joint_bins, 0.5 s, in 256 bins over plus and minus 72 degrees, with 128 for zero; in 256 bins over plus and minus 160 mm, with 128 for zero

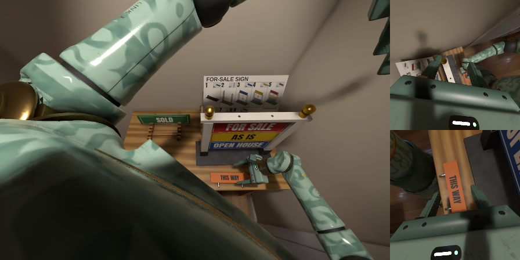R joints 35 19 -60 78 -134 91 -114, 348 -26 86, -35 47 -81, 80 60 1, 73. L joints 109 0 -74 57 -110 102 -53, 531 -94 577, 9 -44 -89, -99 -15 -3, 64. Torso joints 394. Base. Head 38 58. Camera 102 42 717, 42 33 -85, 62 -79 0

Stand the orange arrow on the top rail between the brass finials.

123 122 126 117 127 118 126 168 128 128 128 128 128 128 128 148 128 128 128 128 128 128
